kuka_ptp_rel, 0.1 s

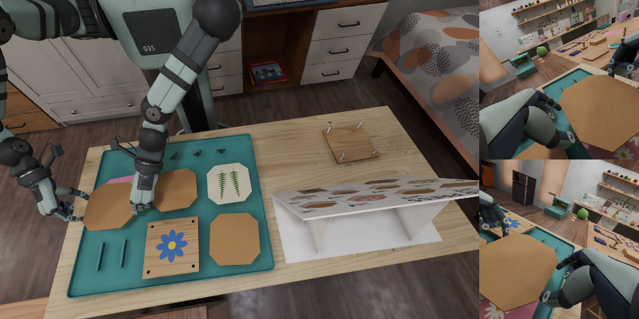R joints 121 3 -31 96 -54 12 7, 565 -237 68, 0 46 -89, 100 0 0, 30, tips 13 10 104, 13 69 106, 5 37 63, -9 34 55. L joints 114 -1 44 89 21 15 12, 565 -91 67, 0 -47 -88, -100 0 0, 29, tips 11 -11 104, 12 -68 105, 5 -36 61, -9 -34 54. Torso joints 660. Base. Camera 802 190 619, -52 2 -85, 10 99 -4

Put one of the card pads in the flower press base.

R: PTP_REL {A1 0.07, A2 -0.04, A3 -0.01, A4 0.18, A5 -0.03, A6 0.06, A7 -0.09}
R: GRIP(30.1)
L: PTP_REL {A1 0.02, A2 0.01, A3 0.01, A4 0.05, A5 0.01, A6 0.03, A7 0.01}
L: GRIP(27.7)
